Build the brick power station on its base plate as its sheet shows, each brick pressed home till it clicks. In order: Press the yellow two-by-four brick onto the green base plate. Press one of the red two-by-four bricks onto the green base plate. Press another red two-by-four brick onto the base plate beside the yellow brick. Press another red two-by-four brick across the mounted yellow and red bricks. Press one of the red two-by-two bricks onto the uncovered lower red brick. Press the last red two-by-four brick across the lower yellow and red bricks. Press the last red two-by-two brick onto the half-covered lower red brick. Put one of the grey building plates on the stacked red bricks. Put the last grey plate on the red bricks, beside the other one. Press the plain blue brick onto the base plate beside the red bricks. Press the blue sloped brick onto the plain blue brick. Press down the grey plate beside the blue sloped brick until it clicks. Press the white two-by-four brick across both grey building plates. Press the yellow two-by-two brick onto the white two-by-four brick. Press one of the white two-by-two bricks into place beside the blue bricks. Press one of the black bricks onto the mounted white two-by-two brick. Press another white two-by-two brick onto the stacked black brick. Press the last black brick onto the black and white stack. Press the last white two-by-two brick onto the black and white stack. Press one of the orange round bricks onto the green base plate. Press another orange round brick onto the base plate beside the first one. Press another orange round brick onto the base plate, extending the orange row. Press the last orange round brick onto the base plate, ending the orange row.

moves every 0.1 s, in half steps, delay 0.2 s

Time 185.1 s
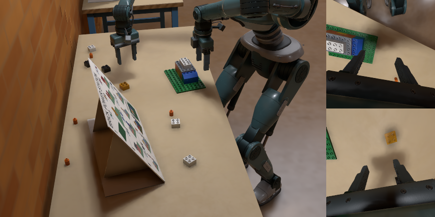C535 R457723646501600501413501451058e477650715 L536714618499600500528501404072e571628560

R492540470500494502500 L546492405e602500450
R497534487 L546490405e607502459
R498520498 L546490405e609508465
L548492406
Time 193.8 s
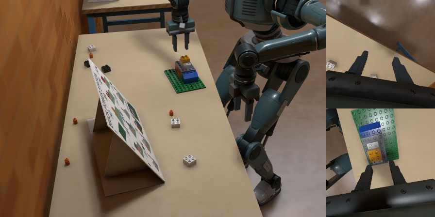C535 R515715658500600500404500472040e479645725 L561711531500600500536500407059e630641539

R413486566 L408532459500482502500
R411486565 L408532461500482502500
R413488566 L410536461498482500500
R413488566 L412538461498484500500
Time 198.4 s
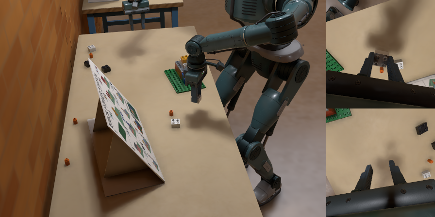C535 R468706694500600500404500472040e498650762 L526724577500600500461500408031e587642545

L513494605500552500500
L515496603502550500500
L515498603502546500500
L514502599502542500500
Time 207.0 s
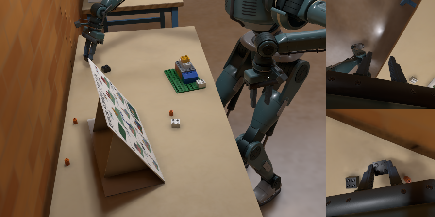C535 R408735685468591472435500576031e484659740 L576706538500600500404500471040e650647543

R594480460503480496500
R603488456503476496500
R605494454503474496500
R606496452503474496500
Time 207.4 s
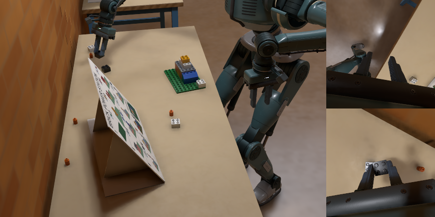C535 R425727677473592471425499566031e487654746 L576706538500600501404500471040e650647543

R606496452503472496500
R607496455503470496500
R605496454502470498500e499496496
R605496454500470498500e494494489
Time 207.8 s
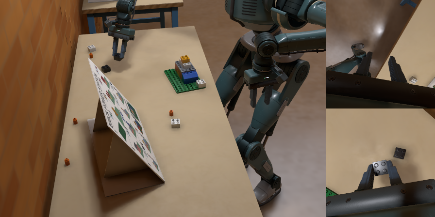C535 R448726667481593468413499550031e489653750 L576706538500600501404500471040e650647543

R606496452501470496500e490494481
R606496452501470496500e486498479
R606496452498470498500e484498468
R605496454498470498500
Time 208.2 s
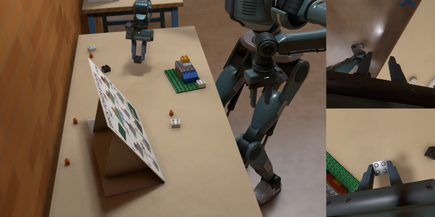C535 R471725657489593466404500529031e487652748 L576706538500600500404500471040e650647543

R605494456498470500500
R607494455498470500500
R605496454496472499500e477498434
R605496454496472499500
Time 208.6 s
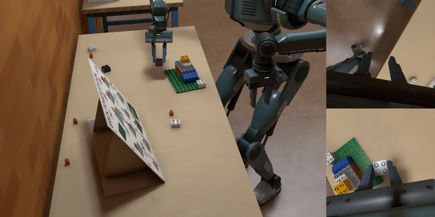C535 R494724647498593463400500507031e483652740 L576706538500600500404500471040e650647543

R605496454496474499500
R605500454496476499500
R599506457496478499500e489516406
R585512462496480499500e495518413
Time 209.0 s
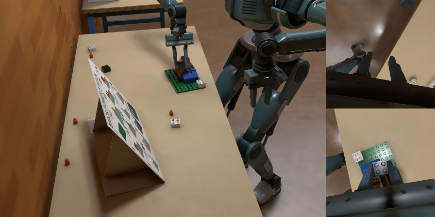C535 R517723637505592461401500487031e478653724 L576706538500600500404500471040e650646543

R563522474496484499500e500526439
R540532484496490497500e504528460
R520540492498494498500
R505538497
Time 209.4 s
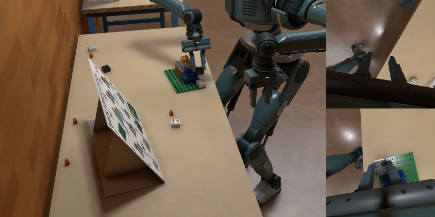C535 R533727630511591460404500474031e477657706 L576706538500600500404500471040e650647543

R500524500
hold
hold
hold
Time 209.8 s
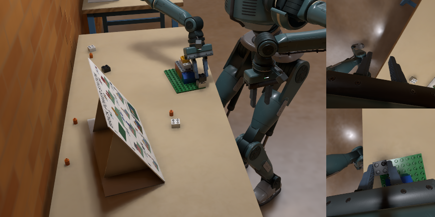C535 R535733629512591460404501472031e478663703 L576706538500600500404500471040e650647543

hold
R498504502
R496506501
R498508502
R500508502
R500508500
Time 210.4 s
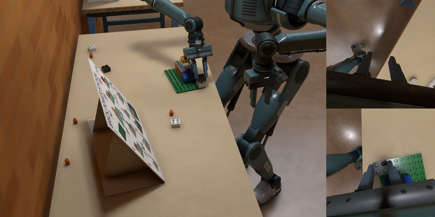C535 R534734630512591460404500472031e478663703 L576706538500600500404500471040e650647543

R500508500
R500516498
R500524498
R501522496
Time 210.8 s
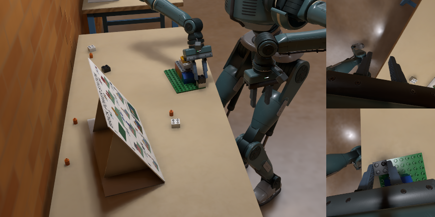C535 R534735630512591460404500472031e478664704 L576706538500600500404500471040e650647543

R500520498
R500514500
R500506500
hold
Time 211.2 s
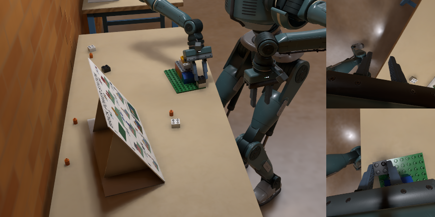C535 R534736630512590459404500472031e478665704 L576706538500600500404500471040e650647544

R500504500
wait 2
R500504500500500500510
R500504500500500500509
R500504500
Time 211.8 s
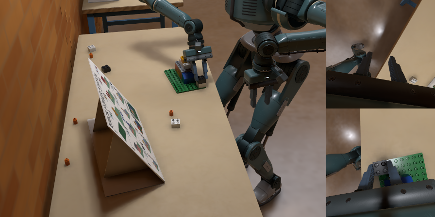C535 R534736630512590459404500472031e478665704 L576706538500600500404500471040e650647543

hold
R500488500
R500466500e499472496
R497454493
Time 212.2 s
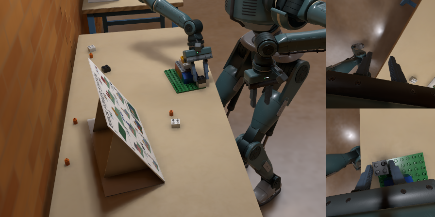C535 R534736630512590459404500472040e478665704 L576706538500600500404500471040e650647543

R492454480502502500500
R483464456502504500518
R470474428500508500500
R461484410500508500500e507484446
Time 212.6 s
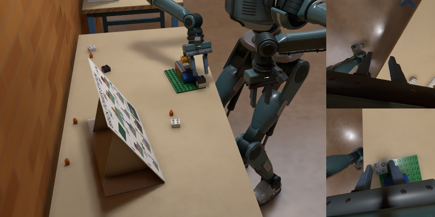C535 R534729629512591459404500472040e477659703 L576706538500600500404500471040e650647543

R457492399500510500500e511490439
R456498397500512500500e515500436
R454502397498512500500e520504435
R454502397498512502500
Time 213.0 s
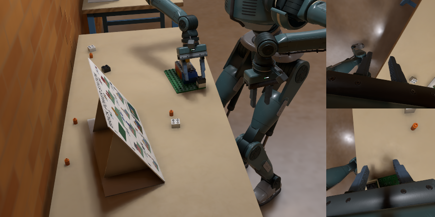C535 R527724612510591460403500477058e479656691 L576706538500600500404500471040e650647543

R456502399500512502500
R456506399500510502500
R455512401498510502500
R461518412498510500500
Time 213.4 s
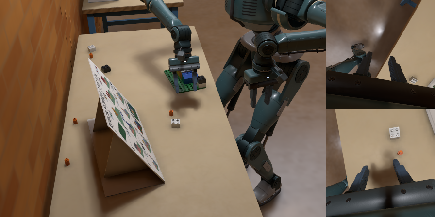C535 R517725590506591459401500486058e484657677 L576706538500600500404500471040e650647543

R468524428498508500500
R478530450
R489534475500502502500
R494528491
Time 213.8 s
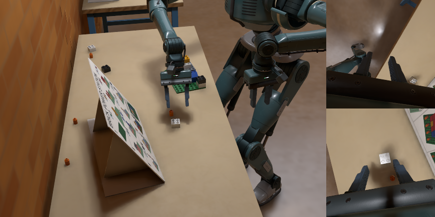C535 R507728568503591458400501494058e493662663 L576706538500600500404500471040e650647543

R496516497
hold
hold
R502500502
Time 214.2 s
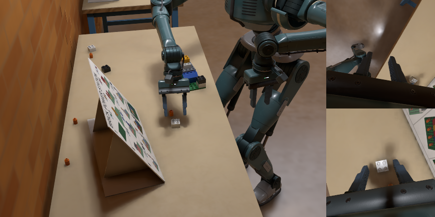C535 R506733564502591458400500495058e496666660 L576706538500600500404500471040e650647543

hold
hold
hold
R498520498500502500493
